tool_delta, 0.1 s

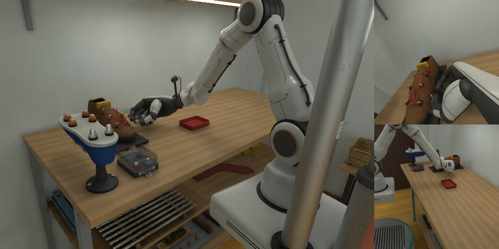R -206 392 965, -64 52 -56, -64 4 77, 2, tips 24 50 154, 26 84 157, 9 62 105, -14 57 94, -31 56 84. Base. Camera 445, 2 37 93, 100 -4 0

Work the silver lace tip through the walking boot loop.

R499501513500499503500t500500500i500500500m500500500r500499499l500500499 B500500500
